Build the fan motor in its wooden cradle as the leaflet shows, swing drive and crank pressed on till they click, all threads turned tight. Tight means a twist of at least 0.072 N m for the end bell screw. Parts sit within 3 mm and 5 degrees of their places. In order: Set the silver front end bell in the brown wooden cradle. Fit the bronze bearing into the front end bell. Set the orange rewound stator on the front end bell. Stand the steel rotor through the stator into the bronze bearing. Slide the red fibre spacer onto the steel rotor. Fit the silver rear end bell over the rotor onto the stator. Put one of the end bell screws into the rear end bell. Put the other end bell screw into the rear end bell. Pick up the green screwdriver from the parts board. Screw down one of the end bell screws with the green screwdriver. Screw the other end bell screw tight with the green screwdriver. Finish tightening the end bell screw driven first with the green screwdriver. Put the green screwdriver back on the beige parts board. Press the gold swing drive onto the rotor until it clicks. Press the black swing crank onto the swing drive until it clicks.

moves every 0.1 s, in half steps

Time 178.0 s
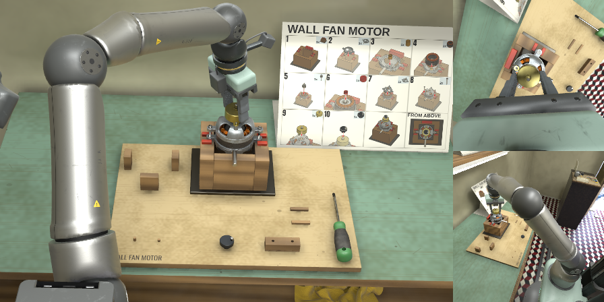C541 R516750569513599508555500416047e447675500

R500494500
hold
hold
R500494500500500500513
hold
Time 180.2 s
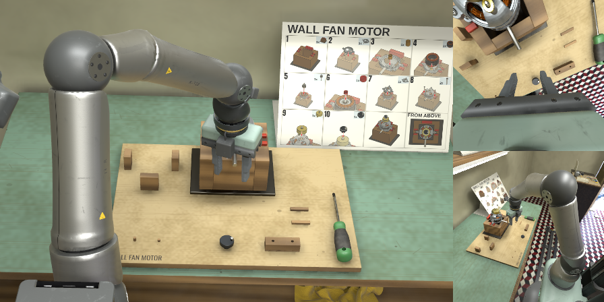C541 R513765532504600503594497466048e452660479

R494554434495468504500e517492489
R496556436495468504500e518494493
R494554437497468505500e522496495
R499550446498474504500
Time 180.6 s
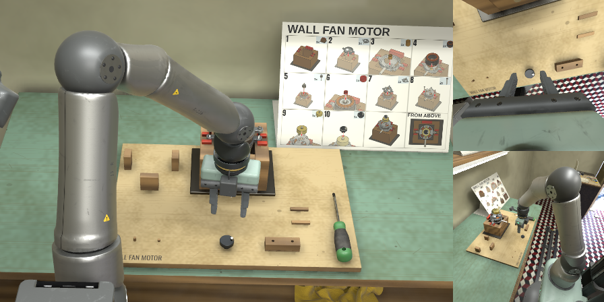C541 R512775519501600501599499487048e457658477

R499544462498480501500
R498530479498490501500
R498518491498496501500
R500510497
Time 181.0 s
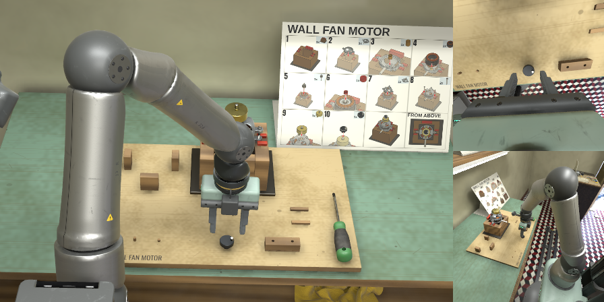C541 R512783513499600500600501497048e459659479

hold
hold
hold
R500520500500504500500
R500538497500506500500
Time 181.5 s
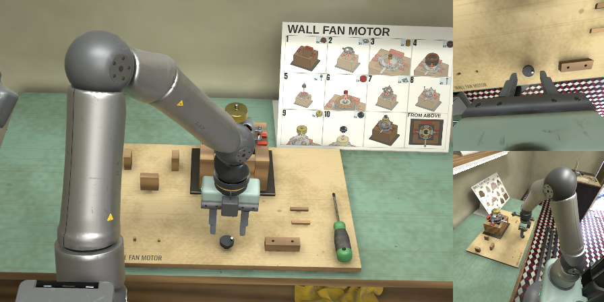C541 R512785513499600500600501496048e460660481

R500538497
R499526498
R500516500
R500508500
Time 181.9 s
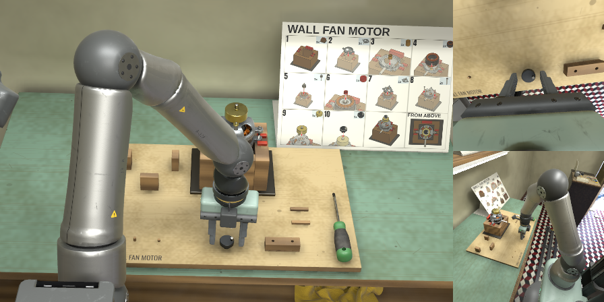C541 R512791513499600500600501494048e462663485

hold
hold
R501500502500500500460
R500500500500500500460
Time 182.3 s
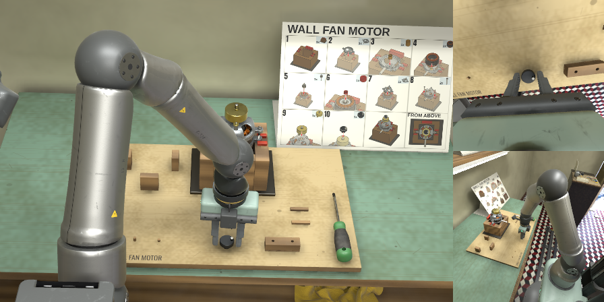C541 R512791513499600500600501494029e462663485

R500500500500500500463
hold
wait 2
R500476503
R501450510
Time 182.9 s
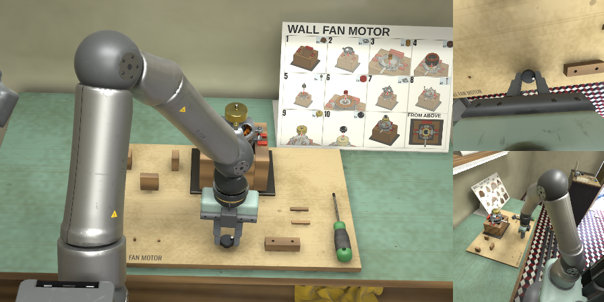C541 R512791513499600499600501494028e462662484

R500436531
R504432557e475494489
R505430569e477502501
R506430573e485504507
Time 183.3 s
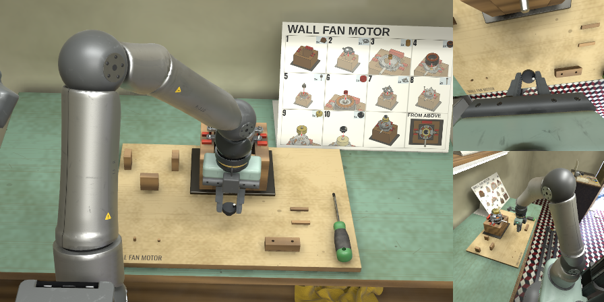C541 R513774524500600500600500494028e457660480

R506430576500502500500e492506512
R505430574e493508516
R505432574
R505432574
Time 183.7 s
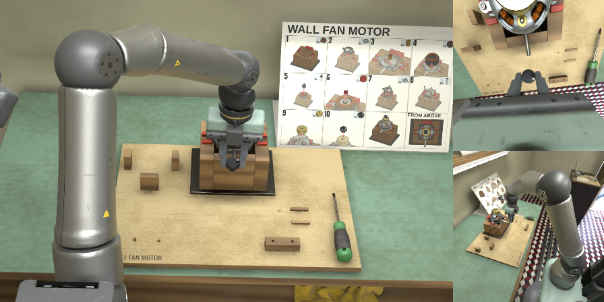C541 R514758541500600499600500493028e455662484

R505432574
R506432573
R506434576
R506438576
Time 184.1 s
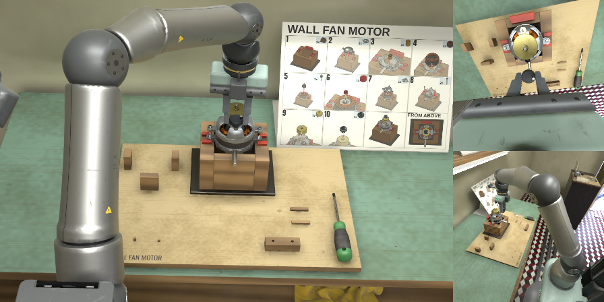C541 R515743557500600499600500493028e457666491

R506450566
R504468551
R501492533
R501514517
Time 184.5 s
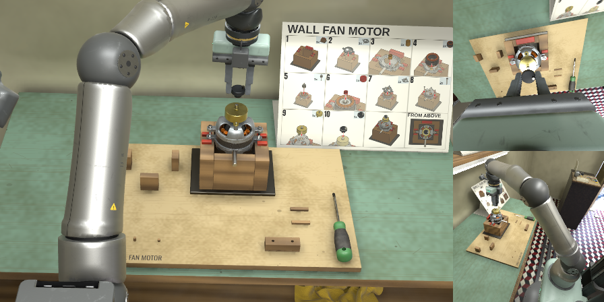C541 R516735568500600499600500493028e461672498

R502518506e496510511
R501512502
hold
R500502500
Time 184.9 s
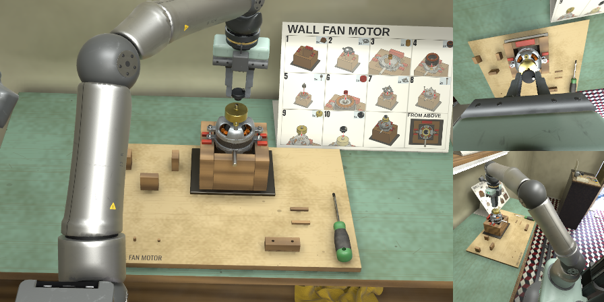C541 R516738570500600500600500493028e460674500

hold
hold
R497504497500502500500
R496508495500504500500
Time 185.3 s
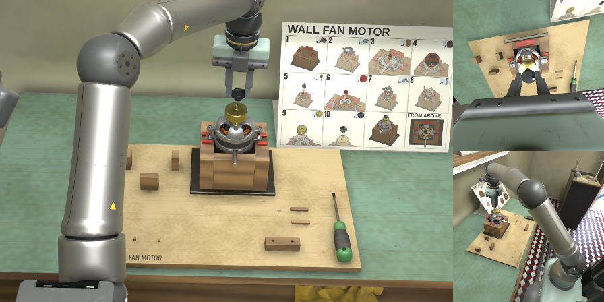C541 R516739569500600500600500493028e460673499

R497512497
R500516500
R500518500
R500516500
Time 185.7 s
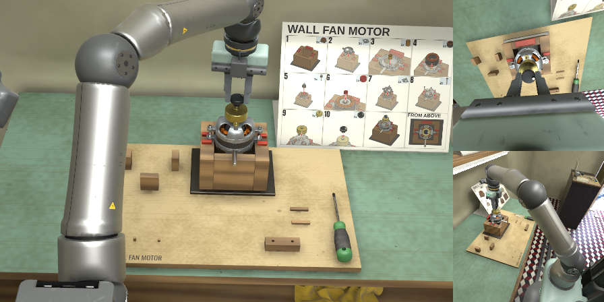C541 R516742569500600500600500492028e459674500

R500512500
R501508502
hold
hold
R500510500
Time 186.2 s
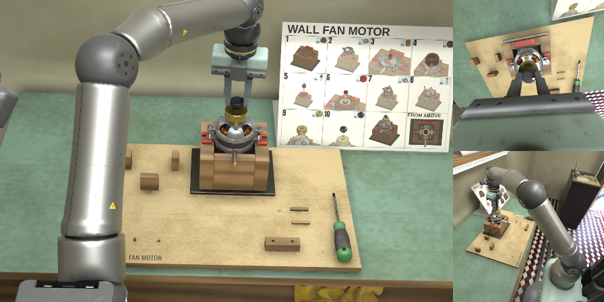C541 R516744569500600500600500492028e459674500

R500516500
R500524500
R500530500
R500534500
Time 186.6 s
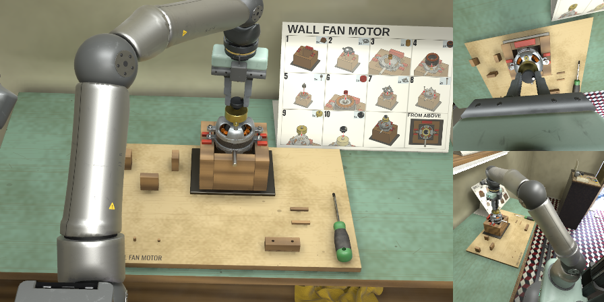C541 R516744569500600501600500492028e459674500

R498534501
R500536500
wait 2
R500524500
R500512500
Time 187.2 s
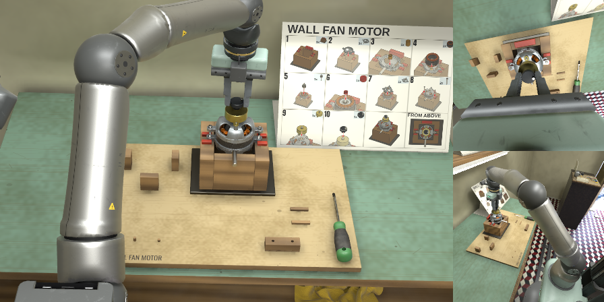C541 R516744569500600500600500492028e459674500

R500504500
R500498500
R500496500
R500494500
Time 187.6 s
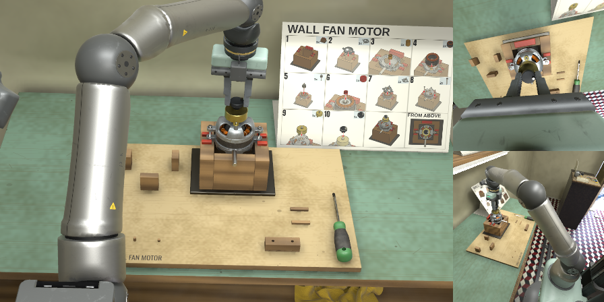C541 R516744569500600500600500492028e459674500

hold
hold
R500494500500500503516
hold
R500498500500500500500
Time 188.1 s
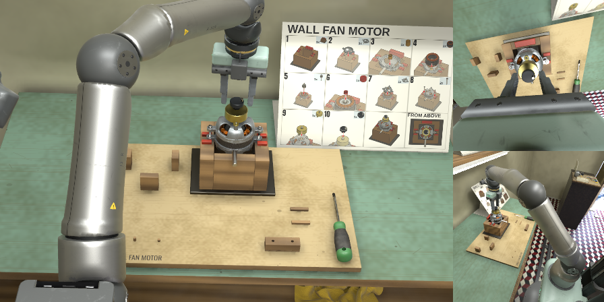C541 R516743569499600500600501491044e460674500

hold
hold
hold
R500482500
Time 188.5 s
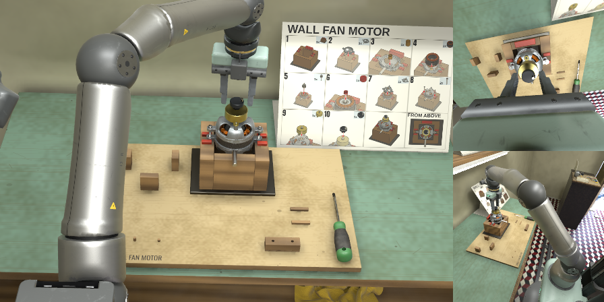C541 R516743569499600500600501491044e460674500

R500460497500500500540
R500442487500500500540
R499432477500500500528
R500436463e493474470
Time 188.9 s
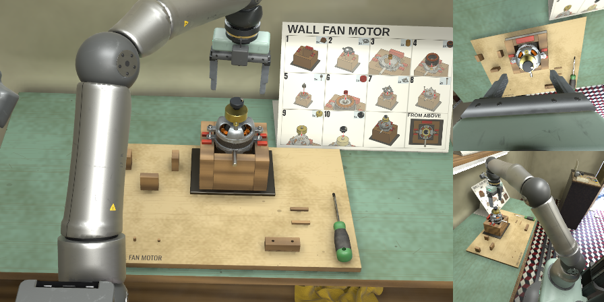C541 R516733568500600500600500491090e460670496

R500448453
R499464462
R501476473
R500490487
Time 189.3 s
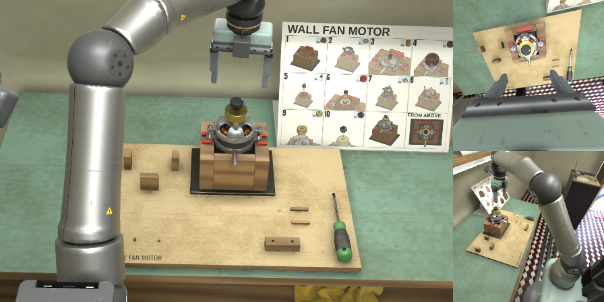C541 R516723559499600500600501491090e459665489

hold
hold
hold
hold
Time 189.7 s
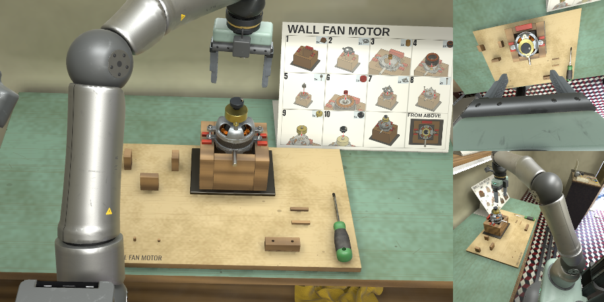C541 R516722558499600500600501492090e458665488

hold
hold
hold
hold
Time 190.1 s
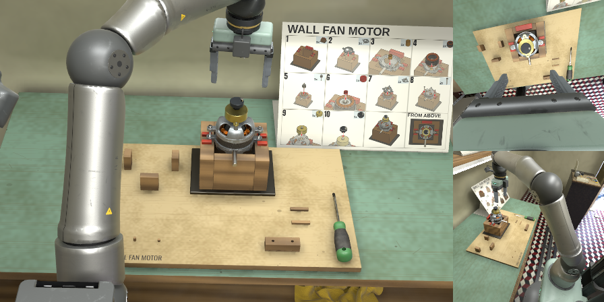C541 R516722558499600500600501492090e458665488

hold
hold
hold
hold
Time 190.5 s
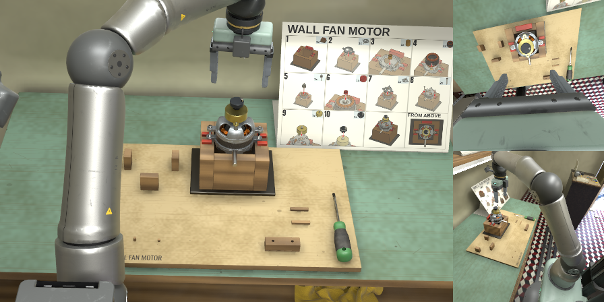C541 R516722558499600500600501492090e458665488

done
